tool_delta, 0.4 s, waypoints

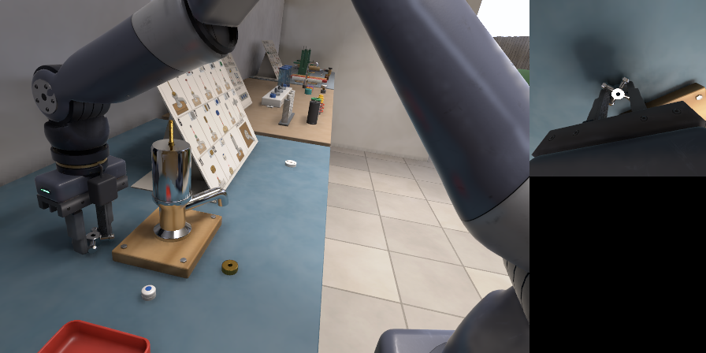R -236 322 412, 0 100 0, 41 0 91, 35. Camera 1194, 4 42 91, 99 -11 0

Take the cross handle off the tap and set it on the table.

R500500492500500500509
